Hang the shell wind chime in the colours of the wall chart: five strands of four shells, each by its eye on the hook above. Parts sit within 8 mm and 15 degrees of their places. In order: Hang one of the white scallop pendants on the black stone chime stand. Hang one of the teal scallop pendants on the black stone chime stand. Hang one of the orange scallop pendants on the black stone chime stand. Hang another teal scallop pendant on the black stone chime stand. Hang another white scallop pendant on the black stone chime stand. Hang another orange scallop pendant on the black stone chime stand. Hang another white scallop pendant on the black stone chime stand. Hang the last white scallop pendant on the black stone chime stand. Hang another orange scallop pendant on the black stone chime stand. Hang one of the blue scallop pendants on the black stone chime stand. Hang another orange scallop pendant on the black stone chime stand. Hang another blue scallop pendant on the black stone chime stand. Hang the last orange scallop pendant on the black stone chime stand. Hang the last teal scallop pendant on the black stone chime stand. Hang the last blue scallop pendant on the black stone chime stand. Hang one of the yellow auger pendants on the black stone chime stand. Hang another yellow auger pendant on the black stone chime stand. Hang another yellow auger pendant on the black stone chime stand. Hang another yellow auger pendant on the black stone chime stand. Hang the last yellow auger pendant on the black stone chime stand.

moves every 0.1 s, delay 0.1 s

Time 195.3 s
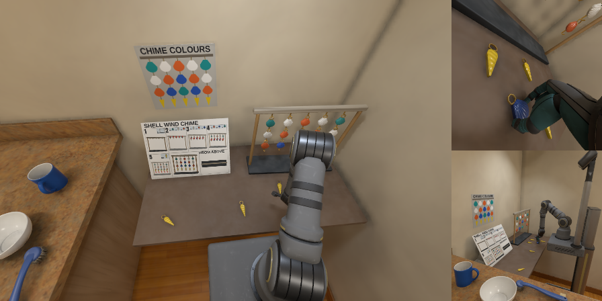C548 R581702345509599490575500566022t513515604i513564605m506537559e547578321 E493549

hold
R500491501
R500479502501501500500
R503463507506504502500
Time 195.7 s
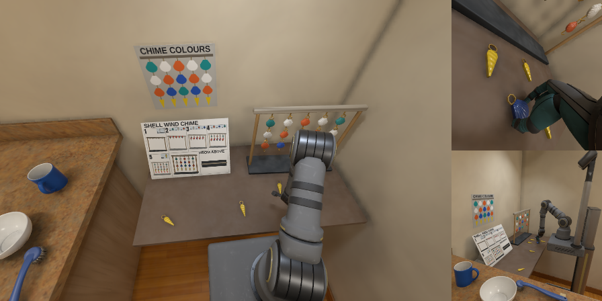C548 R581701345509599489575500566022t513515605i513564605m506537557e547578321 E493549

R507451514513508505500
R514446523520513508500
R519445531526518510500
R524449537529521510500
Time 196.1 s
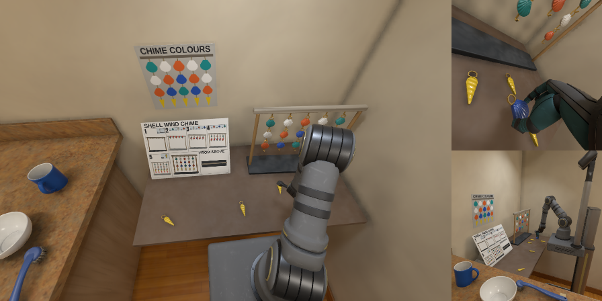C548 R583685350503600504581495558022t513515605i513564605m506537557e547567312 E493549

R527452541530522510500
R529455545530522510500
R530458548529522510500
R530461551528521510500
